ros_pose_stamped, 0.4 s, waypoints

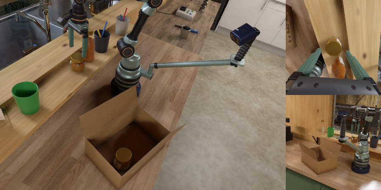R 179 -194 1202, 3 -3 -100, -31 -95 2, 80. Camera 857 298 1762, -71 -16 -69, -39 90 20
pose: {position: {x: 0.1789, y: -0.1939, z: 1.2023}, orientation: {x: 0.987, y: -0.159, z: 0.015, w: 0.012}}
gripper: {position: 0.0800}

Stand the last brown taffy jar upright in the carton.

pose: {position: {x: 0.1761, y: -0.1958, z: 1.1538}, orientation: {x: 0.987, y: -0.162, z: 0.013, w: 0.012}}
